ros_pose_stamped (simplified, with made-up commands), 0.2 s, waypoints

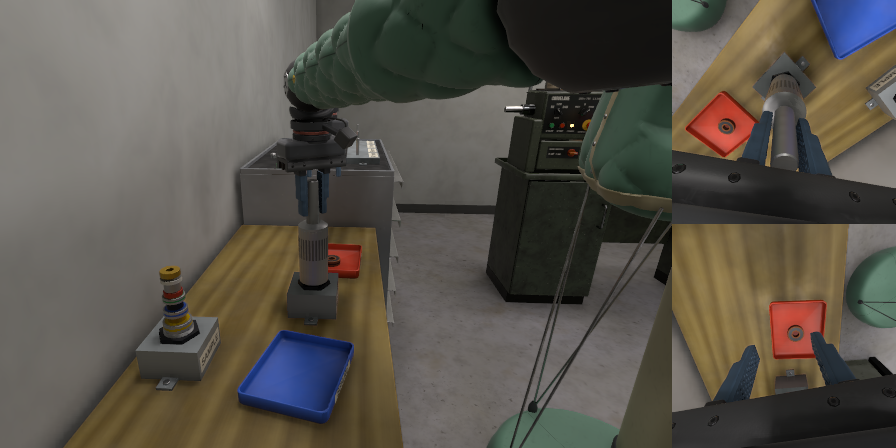R 739 97 213, 0 0 -100, -91 -41 0, 58. L 665 341 202, 0 0 -100, 66 75 0, 26. Camera 402 959 414, 31 -89 -34, -94 -34 1
right_pose: {position: {x: 0.7387, y: 0.0971, z: 0.2126}, orientation: {x: 0.841, y: -0.542, z: -0.001, w: 0.002}}
right_gripper: {position: 0.0583}
left_pose: {position: {x: 0.6654, y: 0.3409, z: 0.2025}, orientation: {x: 0.350, y: 0.937, z: 0.000, w: 0.002}}
left_gripper: {position: 0.0264}

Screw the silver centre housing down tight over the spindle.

right_pose: {position: {x: 0.7385, y: 0.0968, z: 0.2123}, orientation: {x: 0.841, y: -0.542, z: -0.001, w: 0.001}}
left_pose: {position: {x: 0.6652, y: 0.3402, z: 0.2010}, orientation: {x: 0.359, y: 0.933, z: -0.001, w: 0.001}}
left_gripper: {position: 0.0375}
